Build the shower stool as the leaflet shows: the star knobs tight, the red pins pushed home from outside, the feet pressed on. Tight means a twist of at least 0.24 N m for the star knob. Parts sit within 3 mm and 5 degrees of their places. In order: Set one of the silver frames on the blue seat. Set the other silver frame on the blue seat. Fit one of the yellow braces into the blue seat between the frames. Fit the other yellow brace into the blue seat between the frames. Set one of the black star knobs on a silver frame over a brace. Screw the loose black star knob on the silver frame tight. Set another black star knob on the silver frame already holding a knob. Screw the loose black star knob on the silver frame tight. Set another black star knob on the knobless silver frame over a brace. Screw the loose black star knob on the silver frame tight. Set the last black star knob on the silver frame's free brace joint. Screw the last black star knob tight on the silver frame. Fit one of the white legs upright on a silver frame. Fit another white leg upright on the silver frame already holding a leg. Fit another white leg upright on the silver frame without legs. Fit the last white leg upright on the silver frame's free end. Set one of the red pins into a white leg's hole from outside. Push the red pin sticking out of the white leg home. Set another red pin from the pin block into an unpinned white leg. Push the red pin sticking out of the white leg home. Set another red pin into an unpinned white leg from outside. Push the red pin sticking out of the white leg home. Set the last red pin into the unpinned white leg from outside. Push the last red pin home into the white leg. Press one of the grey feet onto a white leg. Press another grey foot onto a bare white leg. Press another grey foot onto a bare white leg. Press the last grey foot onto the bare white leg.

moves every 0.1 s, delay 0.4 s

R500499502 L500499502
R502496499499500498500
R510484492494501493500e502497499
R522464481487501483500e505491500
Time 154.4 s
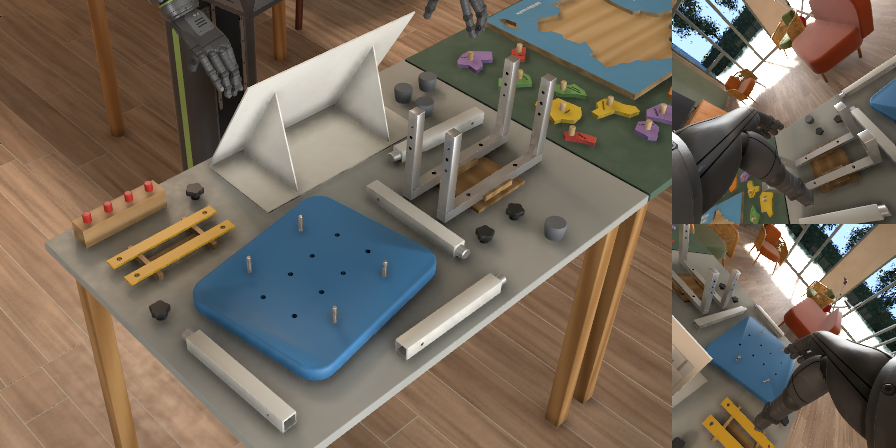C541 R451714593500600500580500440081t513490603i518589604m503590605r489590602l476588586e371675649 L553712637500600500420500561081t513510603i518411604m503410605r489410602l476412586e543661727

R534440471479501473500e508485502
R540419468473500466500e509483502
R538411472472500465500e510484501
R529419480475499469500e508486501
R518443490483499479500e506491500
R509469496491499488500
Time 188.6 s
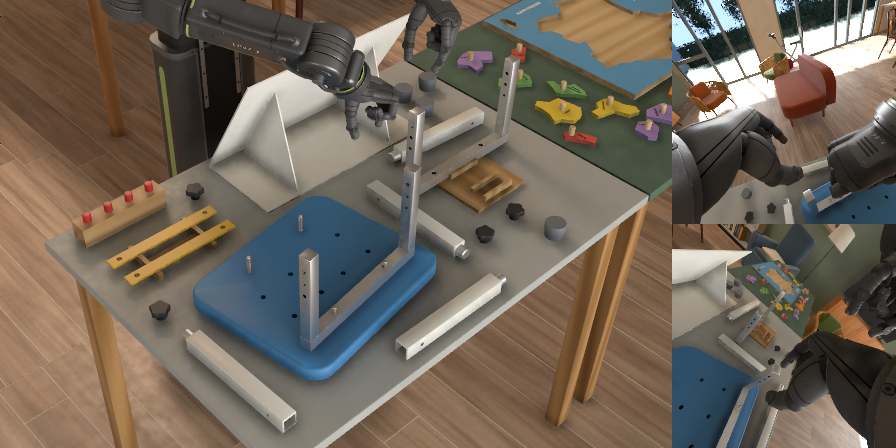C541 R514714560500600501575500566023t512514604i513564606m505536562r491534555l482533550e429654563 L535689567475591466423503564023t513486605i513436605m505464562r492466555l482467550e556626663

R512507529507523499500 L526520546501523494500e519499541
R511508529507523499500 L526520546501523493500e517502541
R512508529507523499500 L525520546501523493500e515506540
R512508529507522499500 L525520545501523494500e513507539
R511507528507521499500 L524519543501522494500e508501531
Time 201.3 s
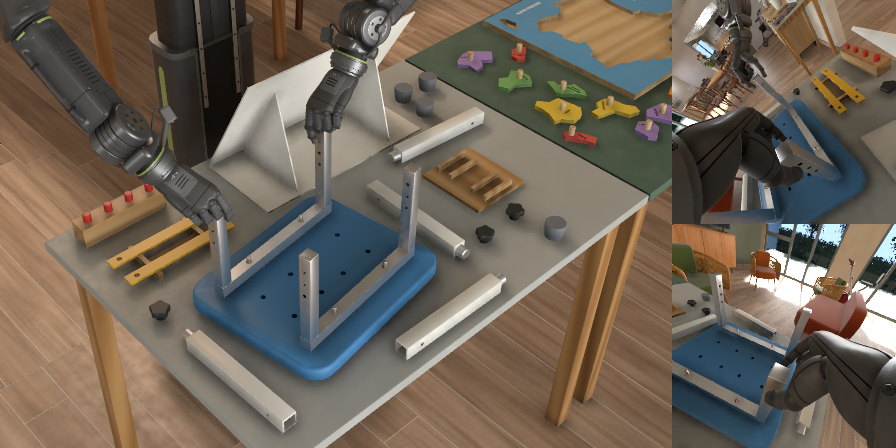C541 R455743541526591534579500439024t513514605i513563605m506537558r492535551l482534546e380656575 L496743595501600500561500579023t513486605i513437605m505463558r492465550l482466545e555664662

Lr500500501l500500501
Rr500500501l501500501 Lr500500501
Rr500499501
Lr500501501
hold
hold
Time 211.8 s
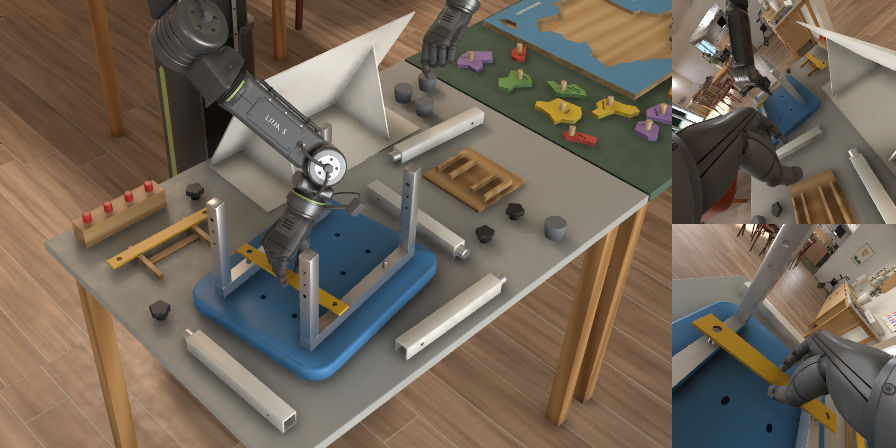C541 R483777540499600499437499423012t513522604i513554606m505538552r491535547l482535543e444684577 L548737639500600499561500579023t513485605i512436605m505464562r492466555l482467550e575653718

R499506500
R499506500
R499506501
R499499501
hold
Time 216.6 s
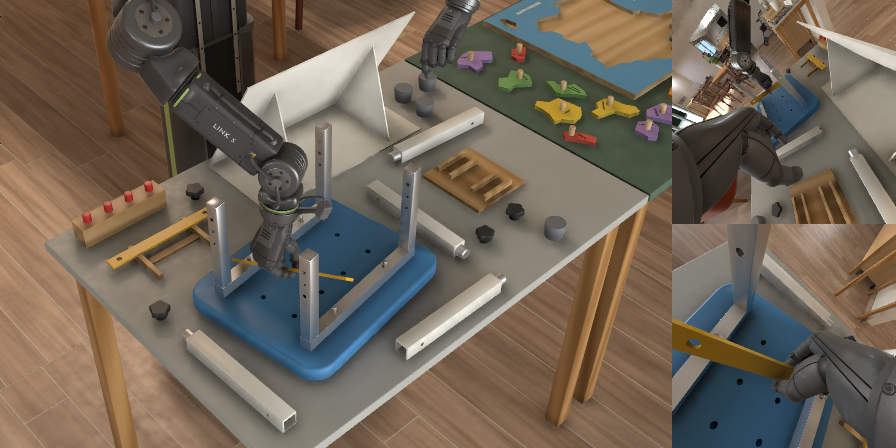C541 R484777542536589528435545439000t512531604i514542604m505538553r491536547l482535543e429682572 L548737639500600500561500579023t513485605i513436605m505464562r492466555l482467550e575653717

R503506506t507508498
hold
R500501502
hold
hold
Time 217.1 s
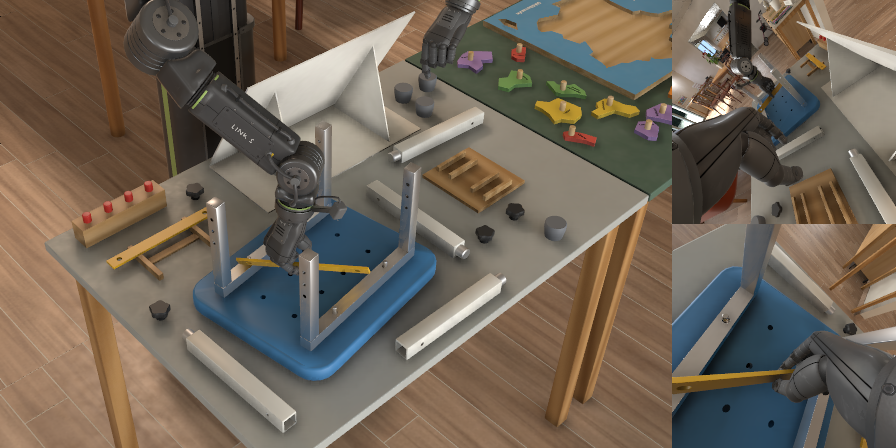C541 R489779548534590529432545442000t511531604i514545605m505538552r491536547l482535543e434684574 L548737639500600499561500579023t513485605i512436605m505464562r492466555l482467550e575653718

R497500498
R495500496
R494500494
R494501494
R495502495
R496503497
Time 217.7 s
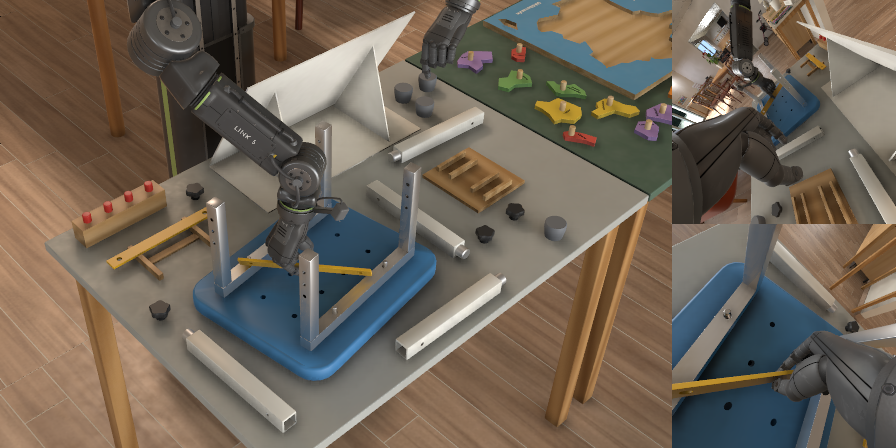C541 R489781548534590529432544442000t512531604i514545605m505538552r491536546l482535543e435685575 L548737639500600499561500579023t513485605i513436605m505464562r492466555l482467550e575653718

hold
hold
hold
Rt503505498i501493497
Rt501502499i500498499
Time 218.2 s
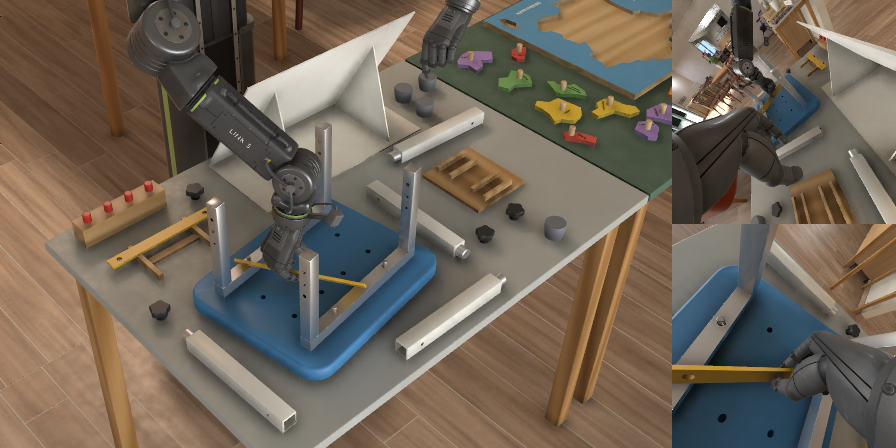C541 R487781546534589529432545442000t513531604i514545605m505538553r491536546l482535543e435685575 L548737639500600499561500579023t513485605i513436605m505464562r492466555l482467550e575653718

Rt500499500i500501500
Rt500499500i500501500
Rt501498500i500502500
Rt501498500i500502500
Rt500494500i499507500m500500501r500499501l500500501
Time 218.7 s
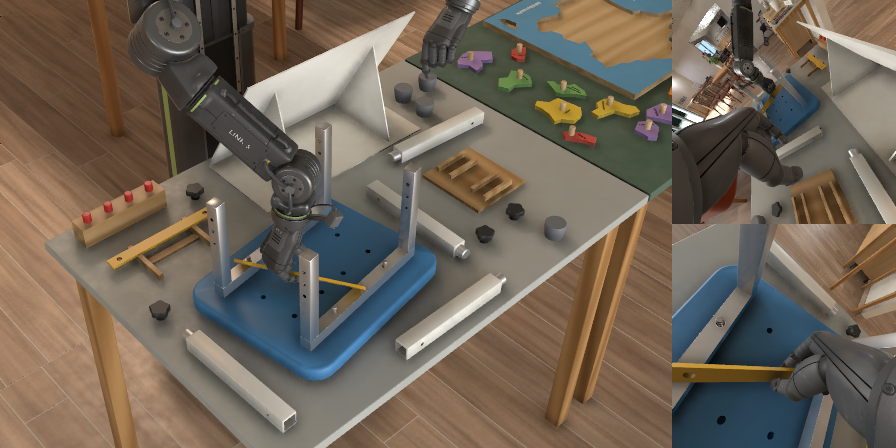C541 R487782546534589529432545442000t513531604i514546605m505538553r491536546l482535543e435686575 L548737639500600499561500579023t513485605i513436605m505464562r492466555l482467550e575653718

Rt500487500i499512500m500501503l501498502
Rt499484500i499517500m500499504r500500504l500499504
Rt500485500i500517500m500498507r500499504l500499503
Ri500513500r500499506
Rt500495500i500506500m500500504l501499504
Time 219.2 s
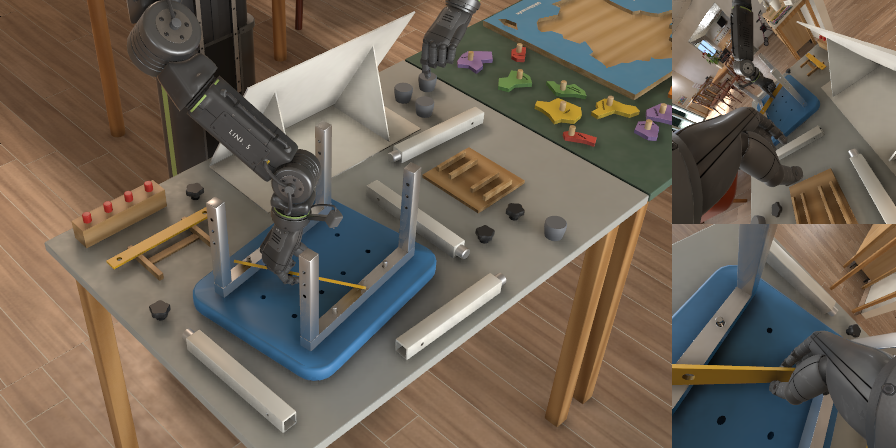C541 R487782546534589529432545442007t513525604i513551605m505538553r492535547l482535543e435686575 L548737639500600499561500579023t513485605i513436605m505464562r492466555l482467550e575653718

Rm500500502r500500504
Ri500499500r500500502
Rm500500501
hold
hold
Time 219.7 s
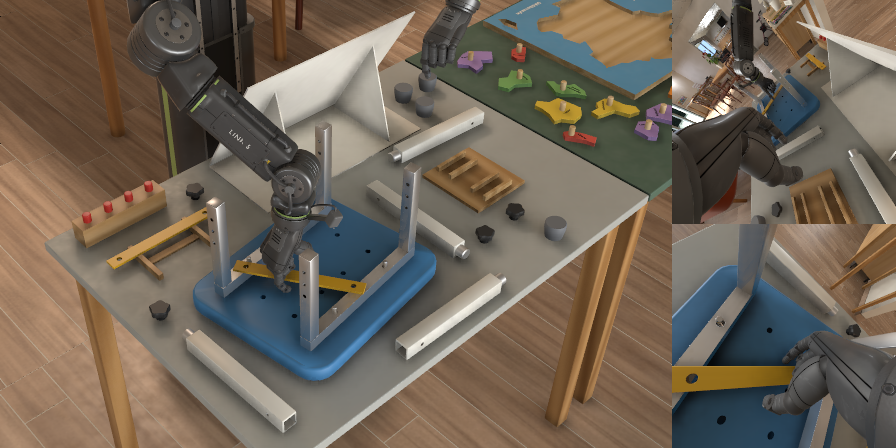C541 R487782546534589529432545442033t513508604i513571605m505537561r492534554l482532548e435686575 L548737639500600499561500579023t513485605i512436605m505464562r492466555l482467550e575653718

R500499501498496501500
R500499501495492503500
R501499501492488505500
R500499501490485506500e508496499
R501498501489484507500
R500498501489483507500
R501498502489482507500
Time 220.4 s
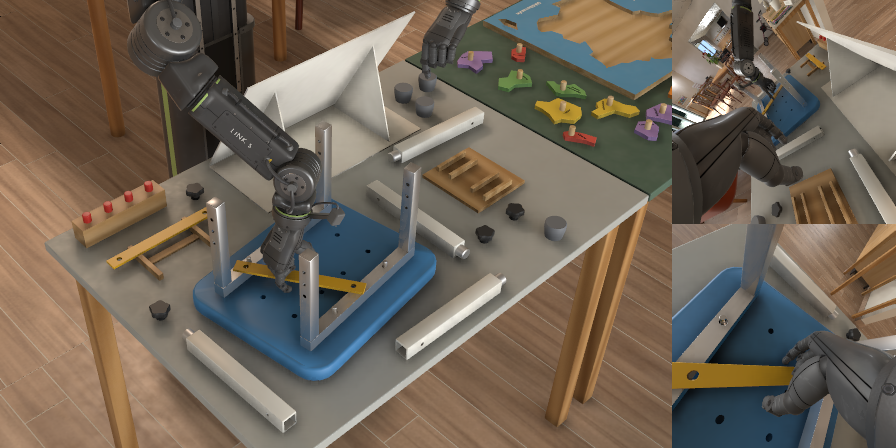C541 R487782546531591528434542437034t513508604i513570605m505537562r492534555l482532550e435685575 L548737639500600499561500579023t513485605i513436605m505464562r492466555l482467550e575653718

R500499502489482507500
R500499502489482507500
R500499502489483507500
R500499501489483507500
R500499502489484506500
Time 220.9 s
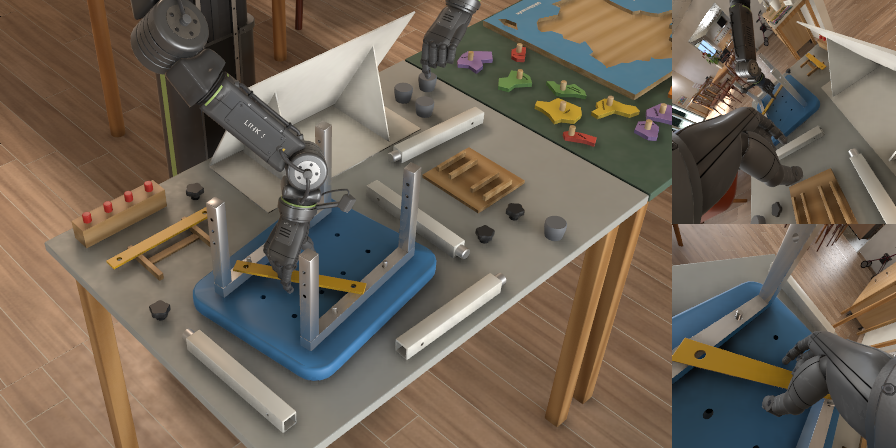C541 R487782545516597519449524417034t513508604i513570605m505537562r492534555l482532550e437684575 L548737639500600499561500579023t513485605i512436605m505464562r492466555l482467550e575652717

R500500501491486505500
R500501502493490504500
R500501501496494503500
hold
hold
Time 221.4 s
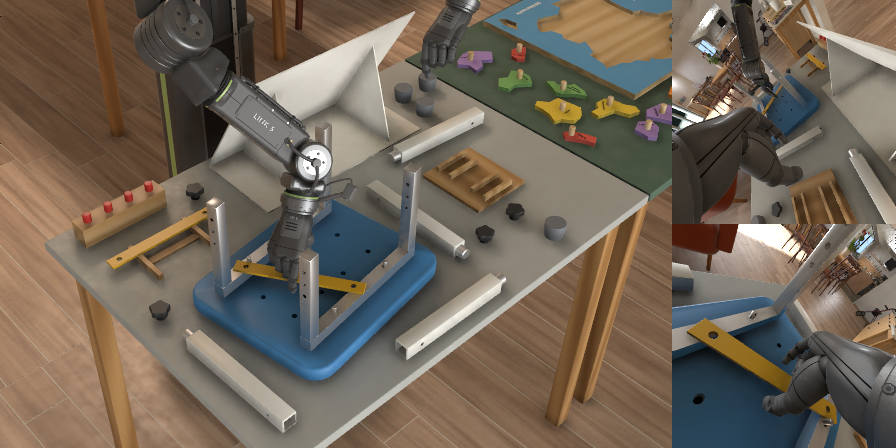C541 R487782545504600506468507406034t513508604i513570605m505537562r492534555l482532550e439684575 L548737639500600499561500579023t513485605i513436605m505464562r492466555l482467550e575652717

hold
R498499500500500499500t500506500i500495500
hold
R498499500i500495500
Rt500504500i500495500
Rt500504500i500495500
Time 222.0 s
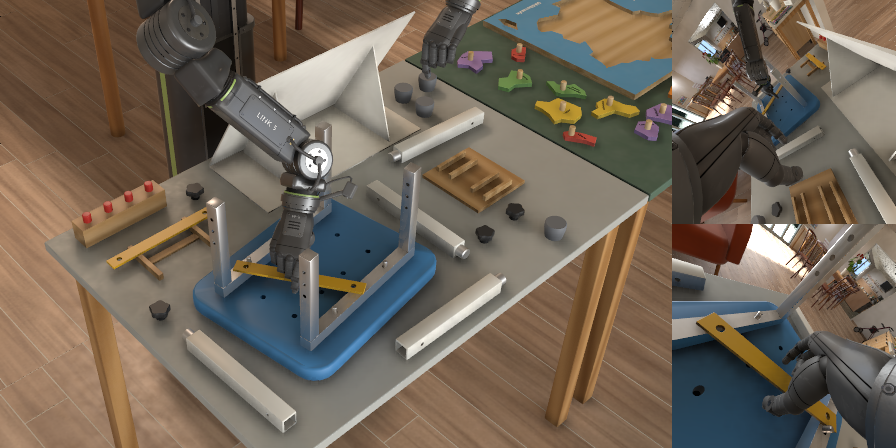C541 R487782545500600500477500403033t513508604i513570605m505537562r492534555l482532550e440685576 L548737639500600499561500579023t513485605i512436605m505464562r492466555l482467550e575652717

Ri500495500
Rt500503500i500496500
Rt500504500i500495500
Ri500496500
Rt500504500i500495500
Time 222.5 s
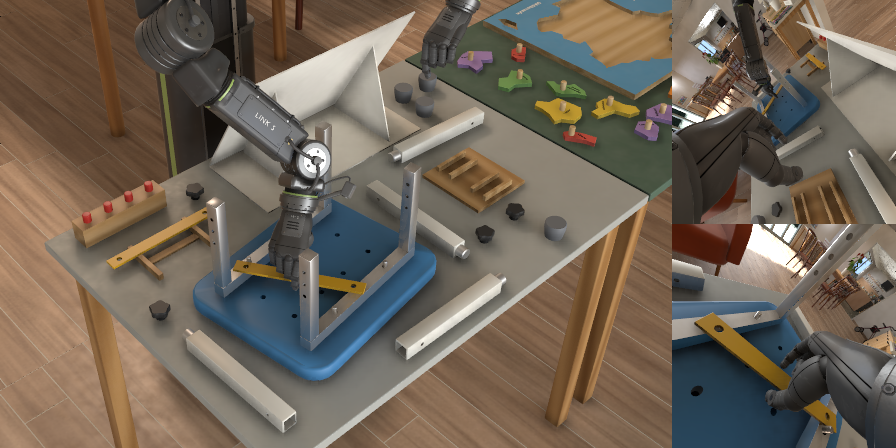C541 R487782545500600500477500403021t513516604i513562605m505537562r492534555l482532550e439684576 L548737639500600499561500579023t513485605i513436605m505464562r492466555l482467550e575652717

Rt500503500i500495500
Rt500504500i500495500
Rt499500500i500498500
Rt500505499i501494498m500500499r500500499
Rt501509498i502490497m500500497r500500497l500500498
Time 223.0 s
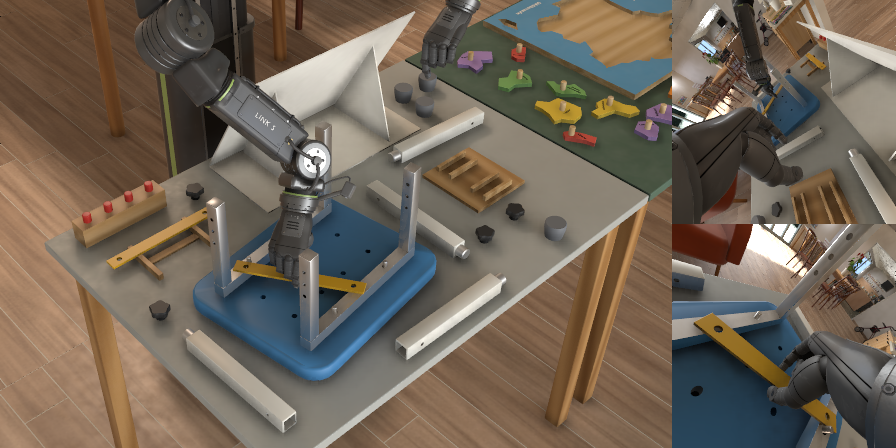C541 R487782545500600500477500403014t513520604i513556605m505537562r492534555l482532550e439684576 L548737639500600499561500579023t513485605i513436605m505464562r492466555l482467550e575652717

Rt501510498
R498497500t501511497i501490497m500500497l501500498
R498491499m500500497r500500498l501501498e500493495
R498485499r500500498
R498480499500501500500m500500497r500500498l500500498
R497482498500505500500
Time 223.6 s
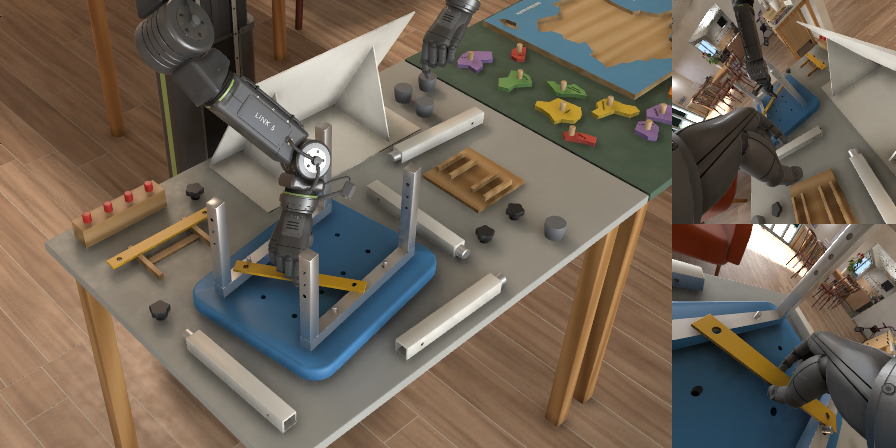C541 R487782545500600500477500403012t513521604i514553605m505537560r492534553l482532548e439684576 L548737639500600499561500579023t513485605i513436605m505464562r492466555l482467550e575652717

R496488496500511500500m500500498r500500498l500500498
R494494494500517500500m500500498r500500498
R493497492500522500500
R493499491500523500500
R494499492500523500500m500501499r500501499l500501499
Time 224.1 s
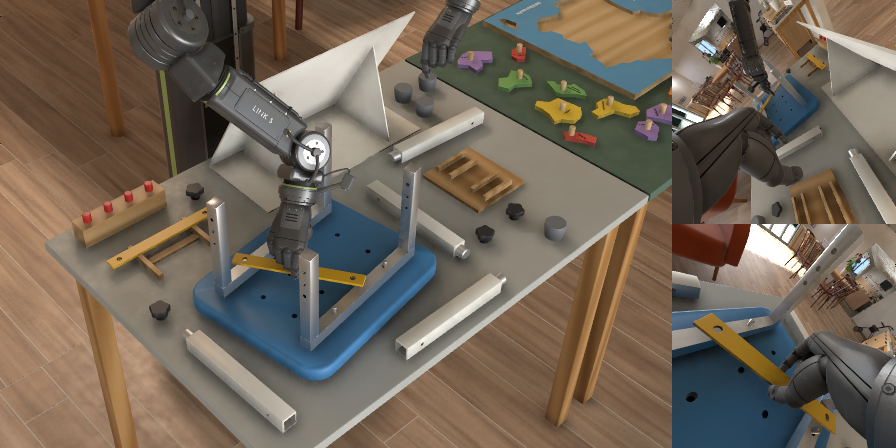C541 R486777545500600500476500403011t513522604i513553605m506537556r492534551l483533546e437680573 L548737639500600499561500579023t513485605i513436605m505464562r492466555l482467550e575652717

R494501493500520500500
R495504496500514501500
R497506498
R498504500499503500500r499501499l500501499
hold
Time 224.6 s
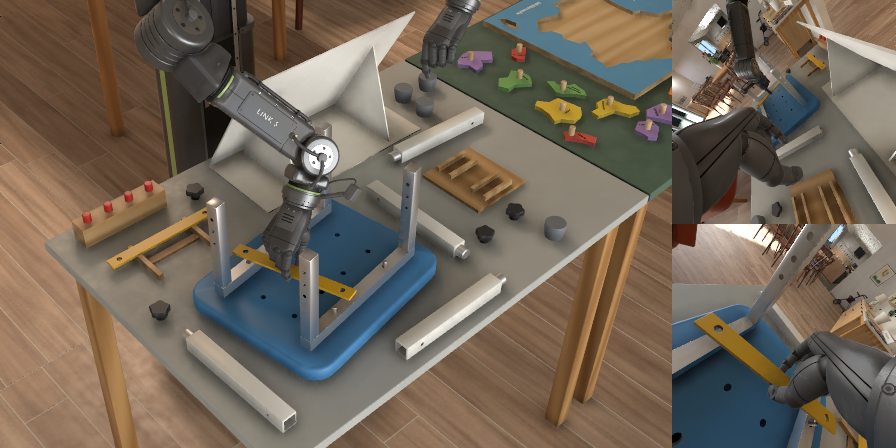C541 R484775541501600500449500414011t513522604i513553605m506537554r492534549l482533544e440682574 L548737639500600499561500579023t513485605i513436605m505464562r492466555l482467550e575652717

hold
R499499500500500500500
hold
hold
hold
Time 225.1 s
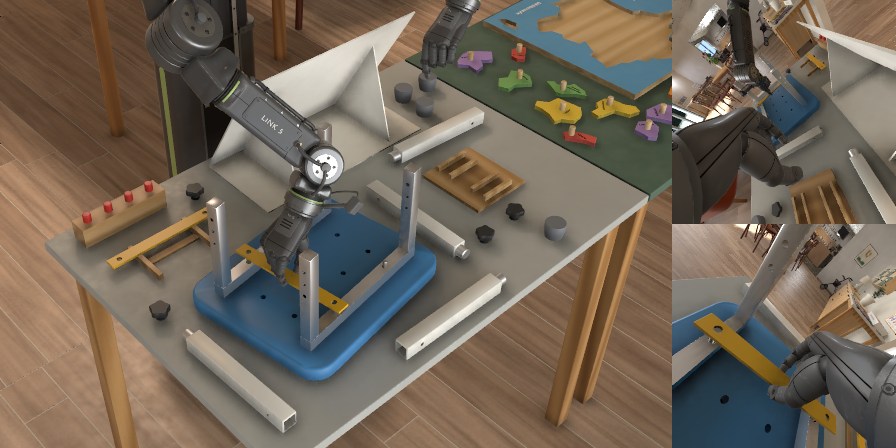C541 R483777540500600500438500422012t513522604i513553605m506538553r491535547l482535543e442684577 L548737639500600499561500579023t513485605i513436605m505464562r492466555l482467550e575652717

R499500501500500501500
R500501501500499502500
hold
hold
hold
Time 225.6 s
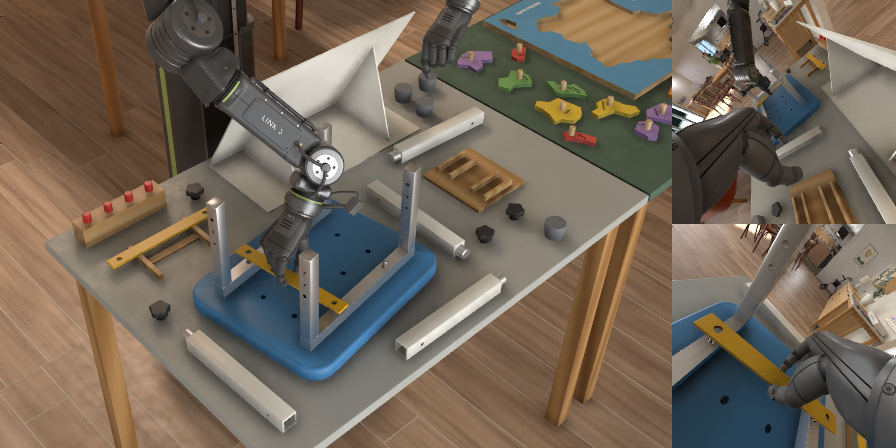C541 R483777540500600500438500422012t513522604i513553605m506538553r491535547l482535543e443684577 L548737639500600499561500579023t513485605i513436605m505464562r492466555l482467550e575652718

R499500500
hold
hold
R499499501
hold
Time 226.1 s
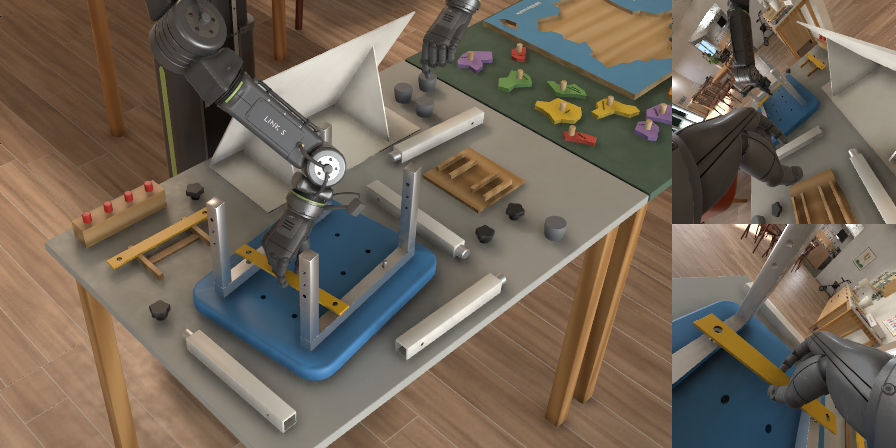C541 R483778540498600500439499421012t513522604i513553605m506538553r491535547l482535543e444685577 L548737639500600499561500579023t513485605i513436605m505464562r492466555l482467550e575652717

R499500501
R499502501
R499505501e506501503
R499506501e506502504
R499506501e506503505
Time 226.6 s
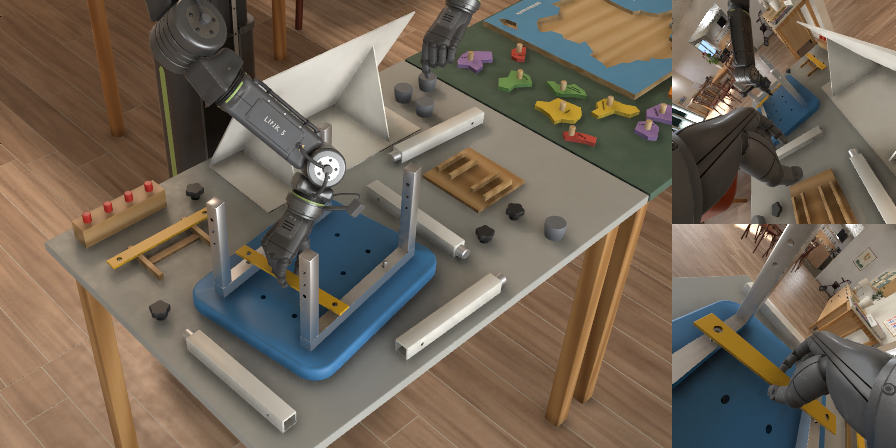C541 R483778540498600500439499421012t513522604i513553605m506538553r491535547l482535543e444685577 L548737639500600499561500579023t513485605i513436605m505464562r492466555l482467550e575652718

R499506501500500499500
R499506501
R499505501
hold
hold
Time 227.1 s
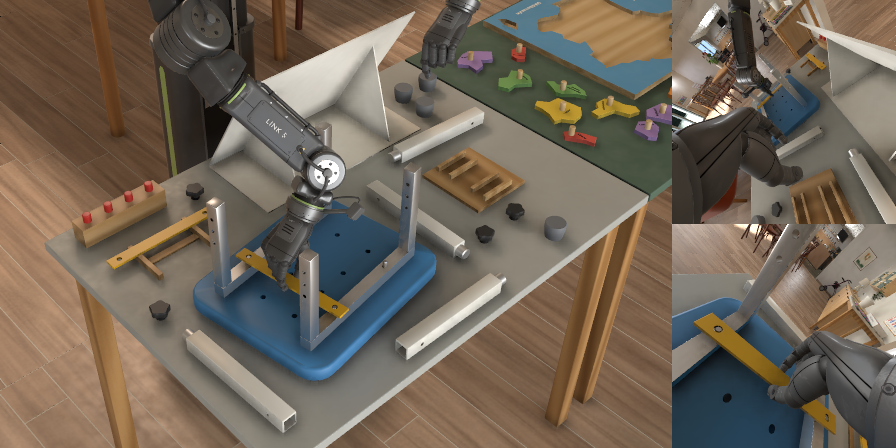C541 R483780540498600500439499421012t513522604i513553605m506538553r491535547l482535543e445686578 L548737639500600499561500579023t513485605i513436605m505464562r492466555l482467550e575653718

hold
Rt500507499i501493498
Rt500502500i500498500
Rt500499500i500501500
Rt500499500i500501500
Rt500498500i500502500
Rt500498500i500502500
Rt500494500i500508500m500500502r500500501l500500501
Rt500494500i500508500m500499505r500500503l500499503
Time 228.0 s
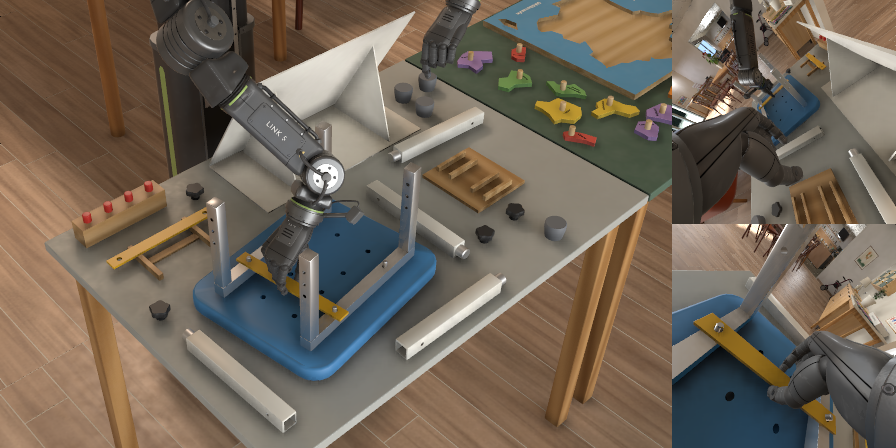C541 R483782540499600500439499421014t513520604i513555605m506538553r491535547l482535543e446687580 L548737639500600499561500579023t513485605i513436605m505464562r492466555l482467550e575653718

Rt500497500m500500505r500499503l500498505
Rt500499500i500503500m500500505r500499505l500499503
Rm500499504
Rm500499503r500499504l501500501
Rm500499502
Rr500500502l501500501
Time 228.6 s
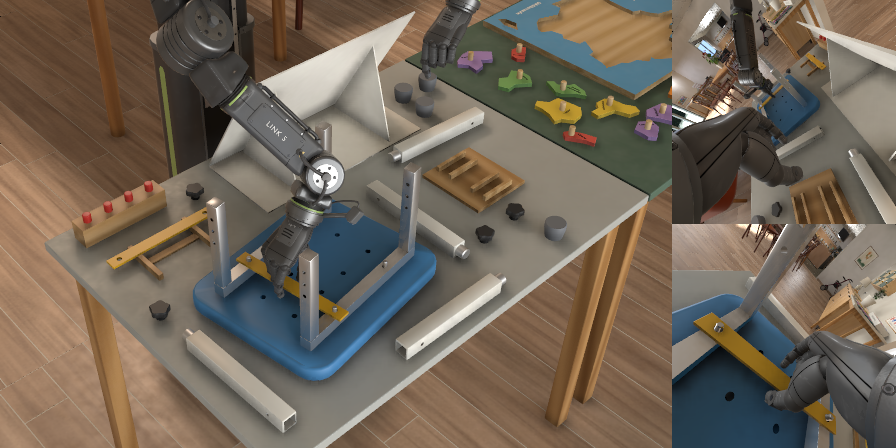C541 R483782540499600500439499421024t513514604i513564606m506537558r491535550l481533546e446687580 L548737639500600499561500579023t513485605i513436605m505464562r492466555l482467550e575653718

Rl500500501
Rl500500501
Rl500500501
Rl500500501
hold
R499492501t500494500i500506500
R498481502499499500500t500492500i500508500l501500501
R494474508498495498500
R487472517496488496500
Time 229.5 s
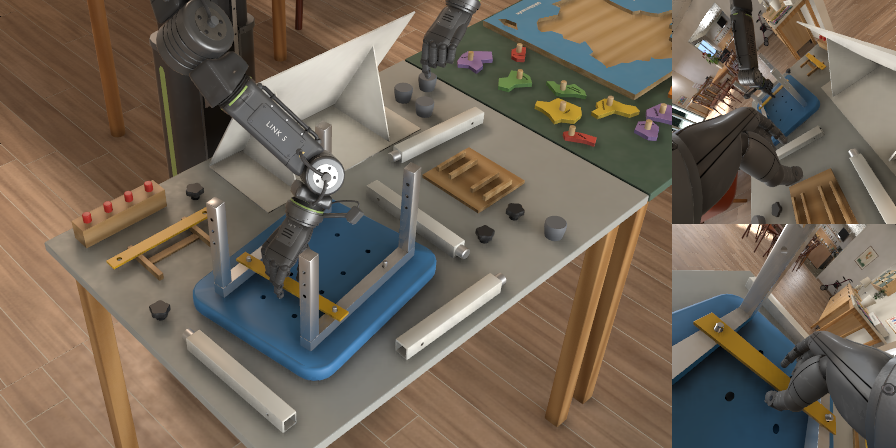C541 R483782540499600500439499421024t513514604i513564606m506536562r491534555l482533549e446687580 L548737639500600499561500579023t513485605i513436605m505464562r492466555l482467550e575653718

R481477526495482494500
R477485531495479493500e457481483
R476491534495478492500
R475495534495477492500
R473496534495477494500
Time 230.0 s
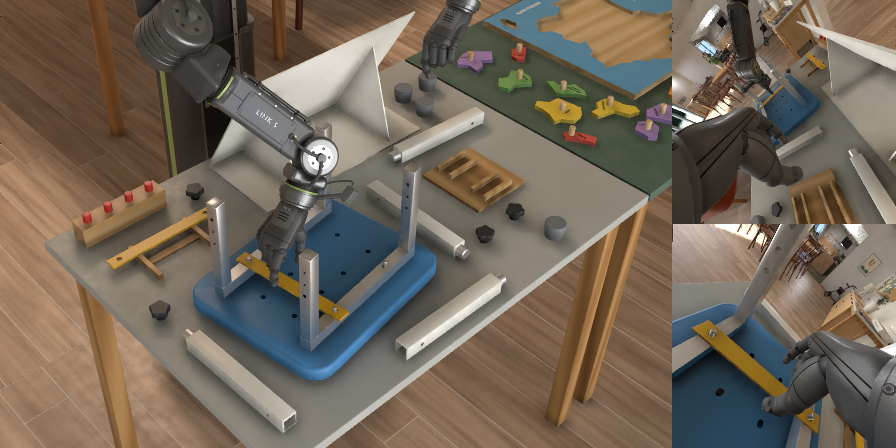C541 R481774543502600497445498416035t512506604i513572606m506536562r491534556l482533550e439682574 L548737639500600499561500579023t513485605i513436605m505464562r492466555l482467550e575653718

R471498533495476497500
R469499531496476500500e462500504
R467500528496476503500e460502507
R465500525496477506500e462501508
R464501524497478508500e464500509
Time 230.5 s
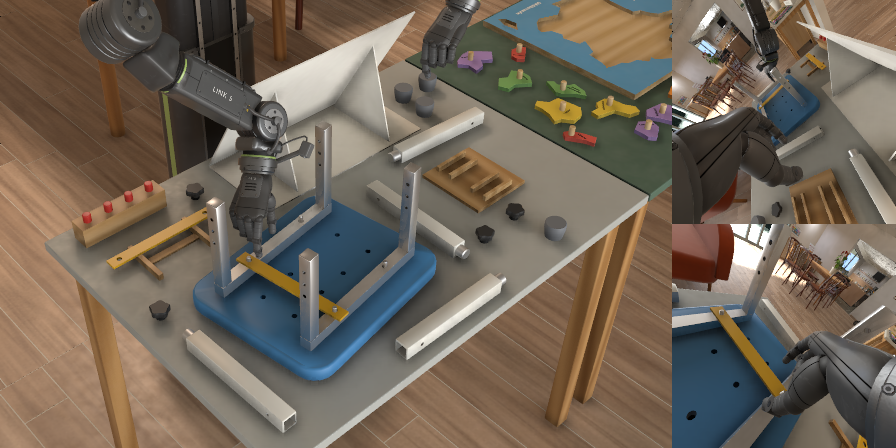C541 R471770556514599491475495403036t512506604i513572606m506536562r491534556l482533550e421676569 L548737639500600499561500579023t513485605i513436605m505464562r492466555l482467550e575653718

R464502522497478510500e469498508
R464504520497479512500e473497507
R464504518497480514500e475498508
R464505517497481515500
R464505516497481515500
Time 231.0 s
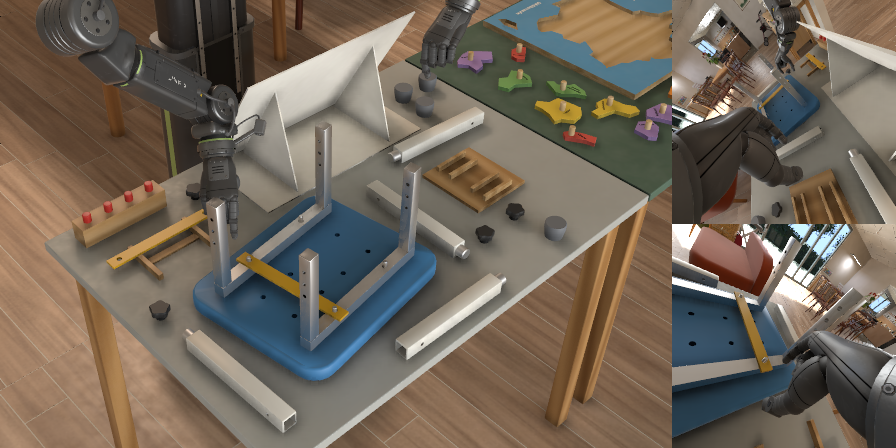C541 R457771567510599490510489401036t512506604i513572606m506536562r491534556l482533550e405676571 L548737639500600499561500579023t513485605i513436605m505464562r492466555l482467550e575653717

R464505515497481516500e480497508
R464506516497481516500e479499510
R465506516496481516500e480500511
R465510515496482515500e485502509
R466515515497482515500e489505509
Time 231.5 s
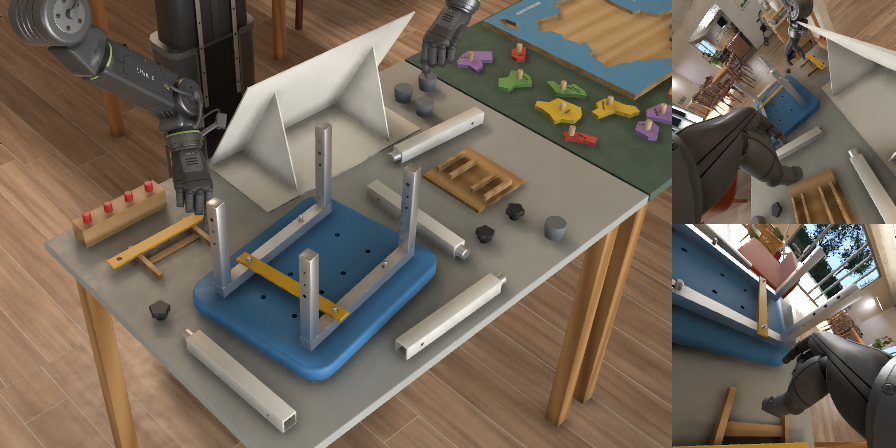C541 R443773573495599486538489408036t512506604i513572606m506536562r491534556l482533550e394675574 L548737639500600499561500579023t513485605i513436605m505464562r492466555l482467550e575653717

R472520512498486512500e494510509
R483522508
R493519504499497503500
hold
hold
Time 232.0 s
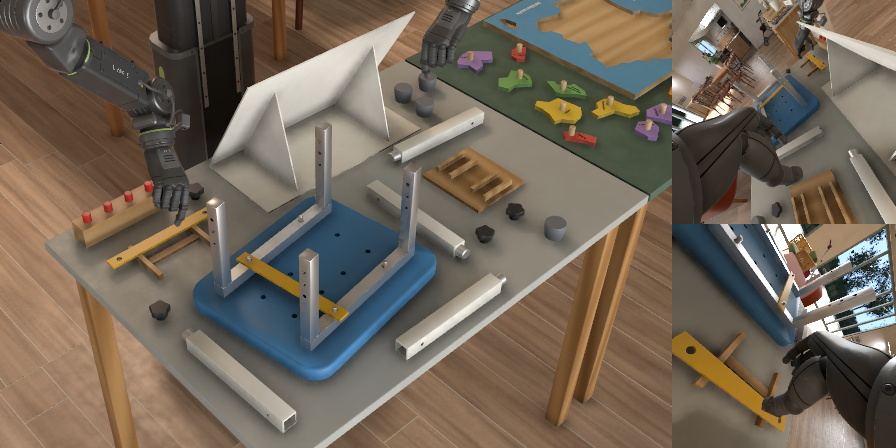C541 R426777580476594476565498424036t512506604i513572606m506536562r491534556l482533550e386675578 L548737639500600499561500579023t513485605i513436605m505464562r492466555l482467550e575653717

hold
R500501501t500501500
R500509501t500506500i500496500
R501517501
R501521501t500505500i500496500
R500519500t500504500i500496500
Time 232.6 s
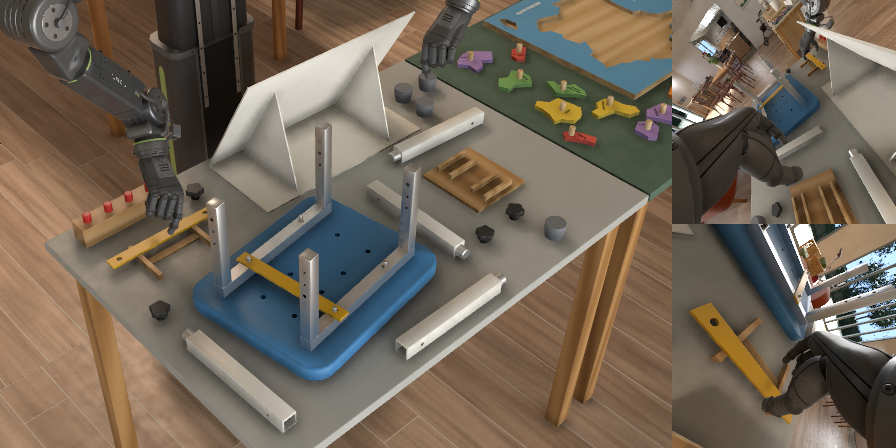C541 R423783581473593474569500427036t512506604i513572606m506536562r491534556l482533550e387680580 L548737639500600500561500579023t513485605i513436605m505464562r492466555l482467550e575653717

R500514500t500504500i500495500
R500510501t500504500i500495500
Rt500504500i500494500
Rt500504500i500494500
Rt500504500i500494500
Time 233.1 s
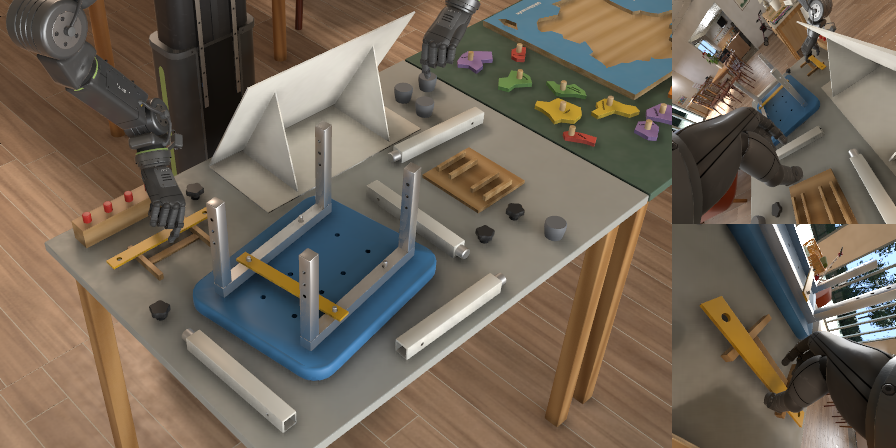C541 R423789581473593474569500427027t513512604i513568606m506536562r491534556l482533550e390684581 L548737639500600500561500579023t513485605i512436605m505464562r492466555l482467550e575653717

Rt500504500i500494500
Rt500504500i500494500
Rt500504500i501494500
Rt500502500i500497500
Rt500504499i501494498
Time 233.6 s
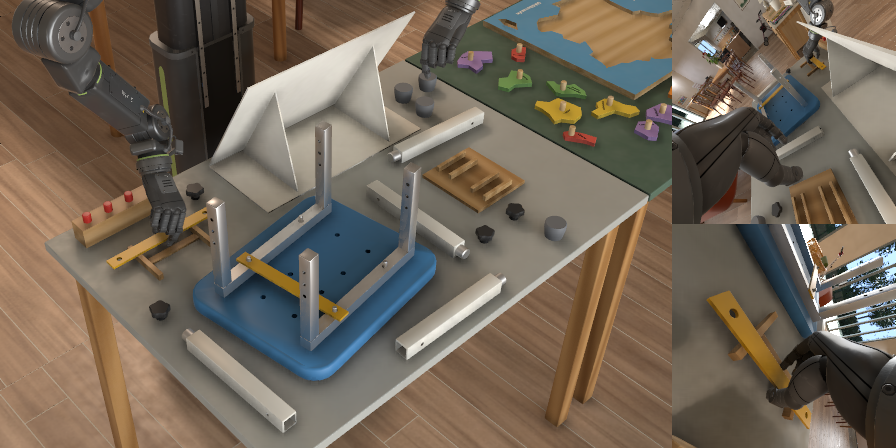C541 R423792581473593474569500427017t513518604i513559606m506536562r491534556l482533550e391686582 L548737639500600499561500579023t513485605i513436605m505464562r492466555l482467550e575653717

Rt500509498i501490497m500500498r500500498l500500498
Rt501511497i502489496m500500497
Rt501512497i502489497r500500497
Rm500500497l501500498
Ri501489497m500500497r500500498
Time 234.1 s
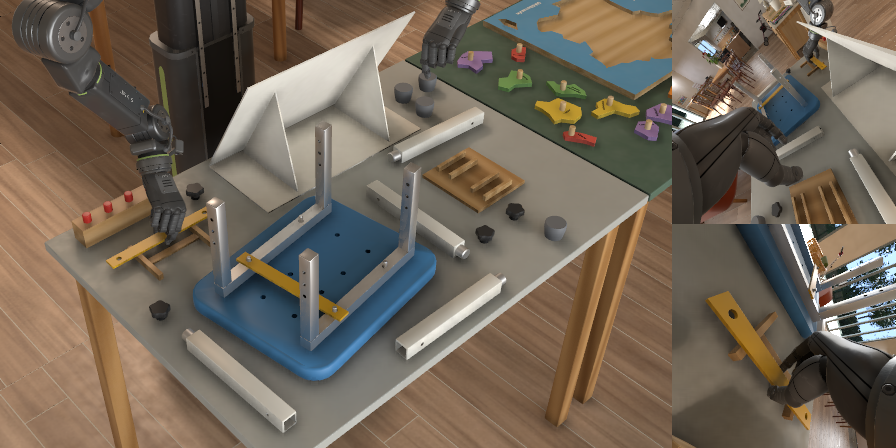C541 R423792581473593474569500427012t513521605i513554606m506536562r491534556l482533550e391686582 L548737639500600500561500579023t513485605i513436605m505464562r492466555l482467550e575653717

Rr500500498l501500498
R500494500m500500497r500500498l500500498
R500484501
R504475502500495500500m500500497r500500498l500500498e492482492
R509471504500488501500
R514474505499482501500
R516480506498478501500m500501499r500501498l500501499
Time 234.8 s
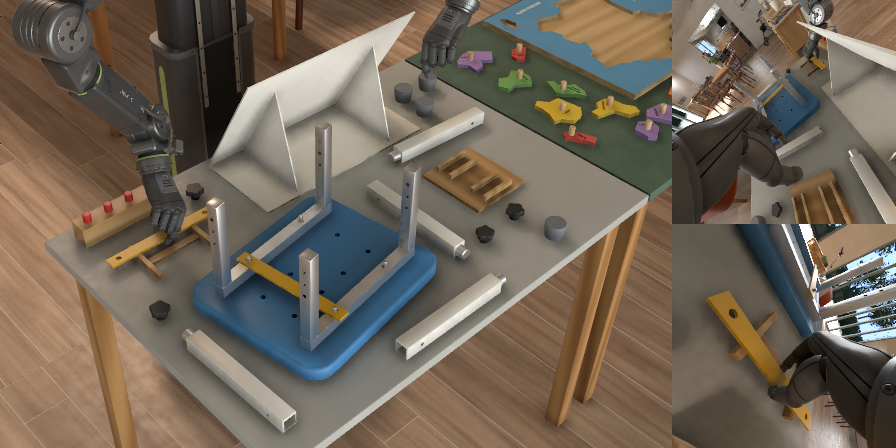C541 R423792581473593474569500427011t513522604i513553606m506536556r492534551l482533546e391686582 L548737639500600500561500579023t513485605i513436605m505464562r492466555l482467550e575653717

R517486506498477500500
R517489506498476500500
R518490506499476500500
R519491506499476500500
R520491505499477501500
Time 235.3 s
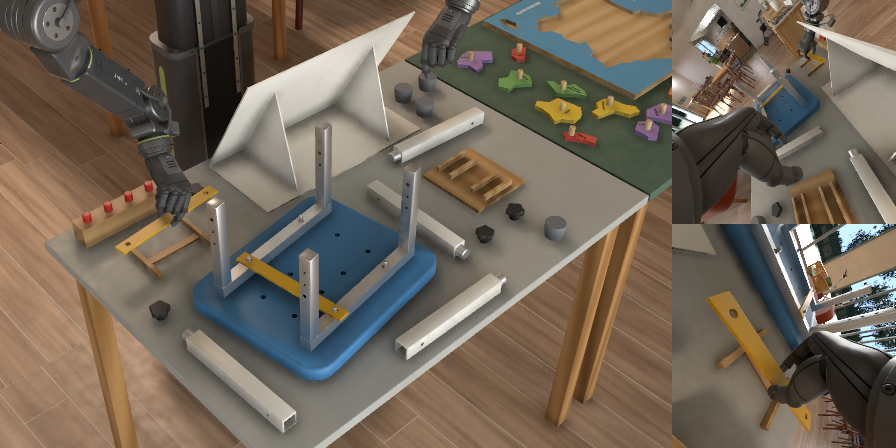C541 R427781582477592469580500440011t513522604i513553606m506537553r492534549l482534544e387679579 L548737639500600500561500579023t513485605i513436605m505464562r492466555l482467550e575653717

R522491503498477501500
R524491502499477500500
R527492500499476500500
R530492498500476500500
R534493496500476500500
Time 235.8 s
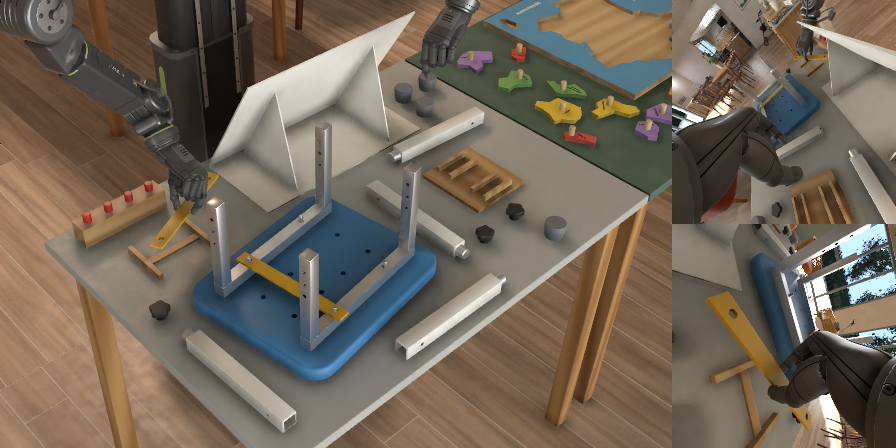C541 R435777584489591461596500471011t513522604i513553606m506537553r492534548l482534543e386675578 L548737639500600500561500579023t513485605i513436605m505464562r492466555l482467550e575653717

R539493494500477500500
R543493491501477500500
R547494488501477500500
R551494486501477500500
R554495484501477501500
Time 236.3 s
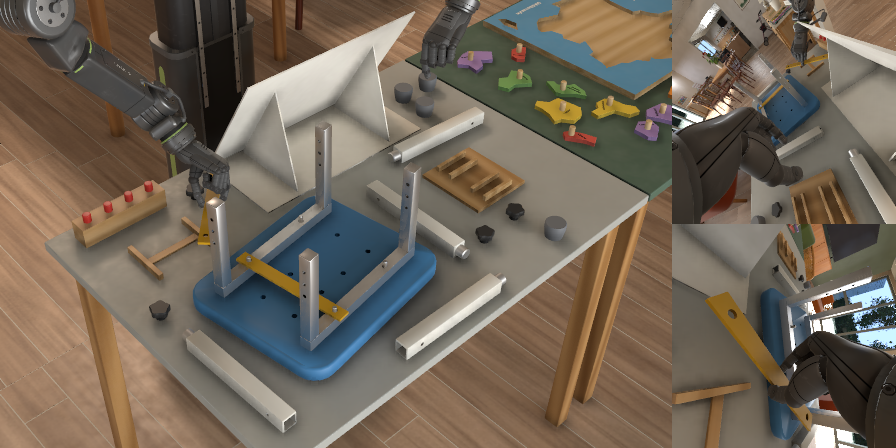C541 R448774584502591458600500506011t513522604i513553606m506537553r492534548l482534543e388672575 L548737639500600500561500579023t513485605i513436605m505464562r492466555l482467550e575653717

R557495483502477501500
R558495482502477501500
R559495481502477500500
R558496482501477500500
R555497483501478500500
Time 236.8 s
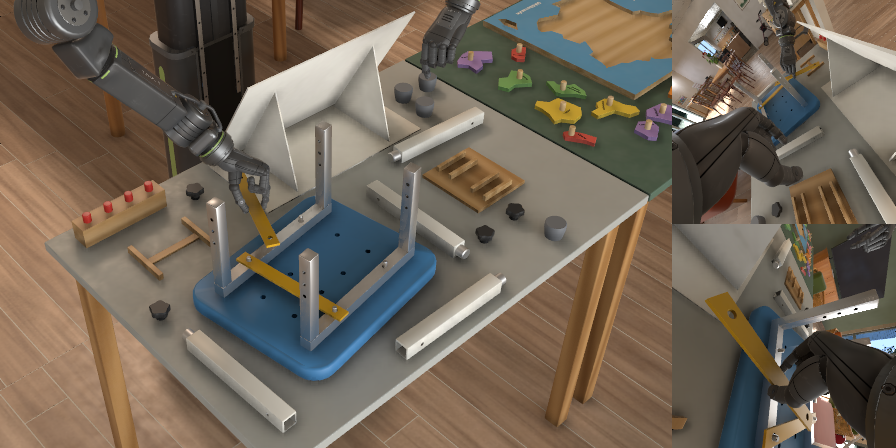C541 R469772579515591462592501539011t513522604i513553606m506537553r492534548l482534543e399671570 L548737639500600500561500579023t513485605i513436605m505464562r492466555l482467550e575653717

R548501485501481501500e538522508
R538508488501485500500e535526512
R525514492501490500500e528526514
R512518497
R504515500500498500500
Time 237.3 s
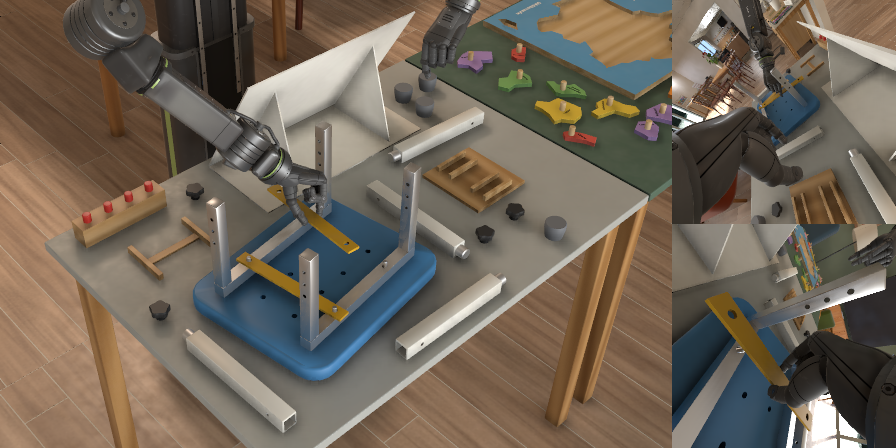C541 R494771571526592472573500568011t513522604i513553606m506537553r492534548l482534543e417675568 L548737639500600500561500579023t513485605i513436605m505464562r492466555l482467550e575653717

R500509501
R499503501
hold
hold
hold
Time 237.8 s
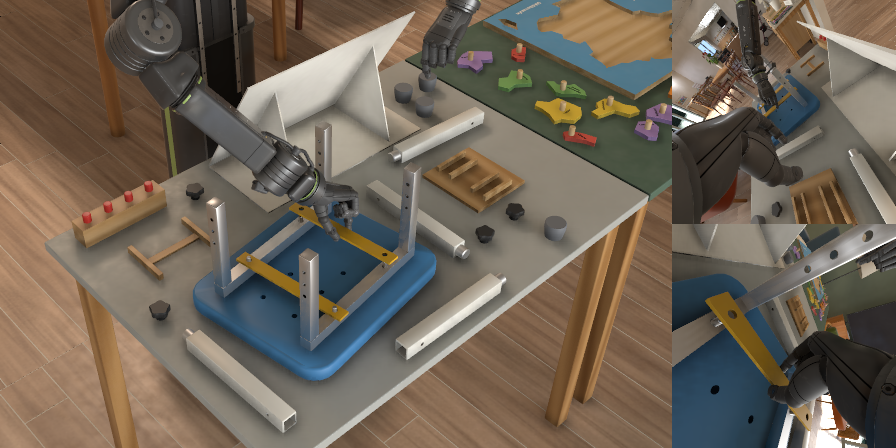C541 R505777568529593477563499578011t513522604i513553606m506537553r492534548l482534543e428685573 L548737639500600499561500579023t513485605i513436605m505464562r492466555l482467550e575653718

R499500501501499500500
R499500501502497500500
hold
hold
hold
hold
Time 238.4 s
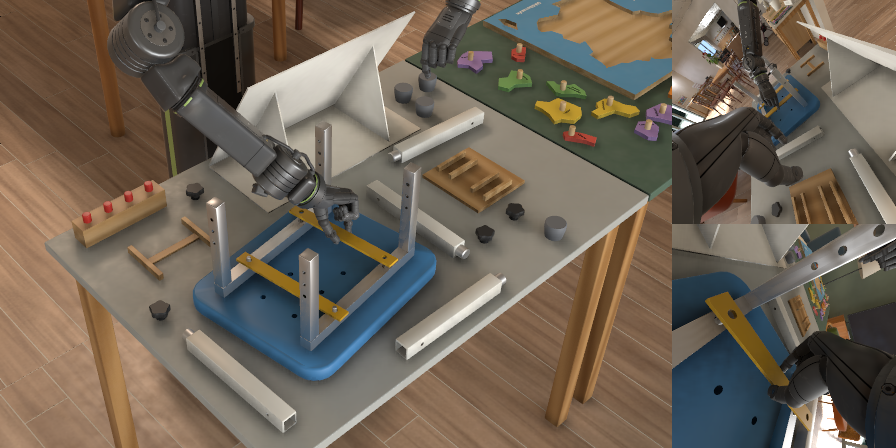C541 R505778568529593478562499578011t513522604i513553606m506537553r492534548l482534543e428685574 L548737639500600499561500579023t513485605i513436605m505464562r492466555l482467550e575653718

R500501501
R500503501500500501500
R500505501
R499506500
R499507500
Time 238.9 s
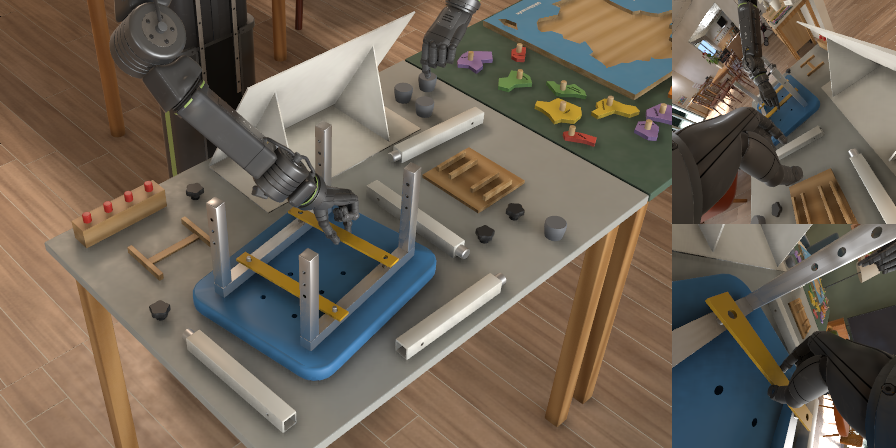C541 R505778568530593480560498580011t513522604i513553606m506537553r492534548l482534543e429686575 L548737639500600499561500579023t513485605i513436605m505464562r492466555l482467550e575653718

R499507501
R499506501
R499505501
hold
hold
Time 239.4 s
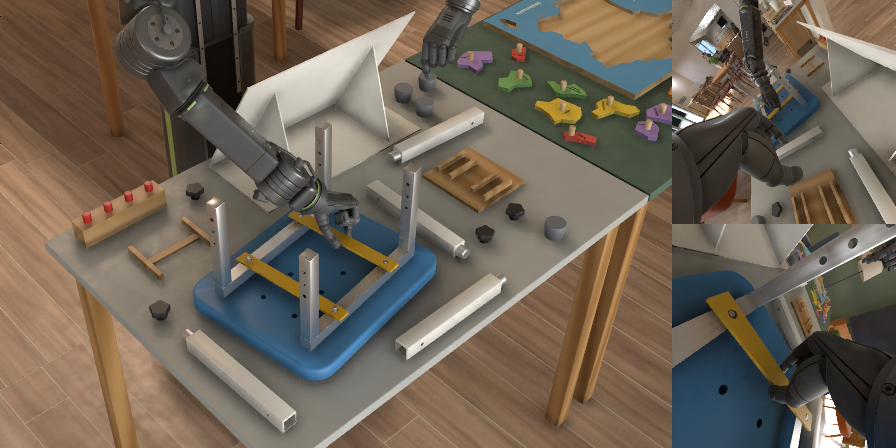C541 R505781568529594480560499580011t513522604i513553606m506537553r492534548l482534543e430688576 L548737639500600499561500579023t513485605i513436605m505464562r492466555l482467550e575653718

hold
Rt500507499i501492498r500501500
Rt500502500i500498500r500501500
Rt500499500i500501500r500499500
Rt500499500i500501500r500499500
Rt500498500i500502500
Rt500498500i500502500
Rt500494500i500508500m500499502r500500501l500500501
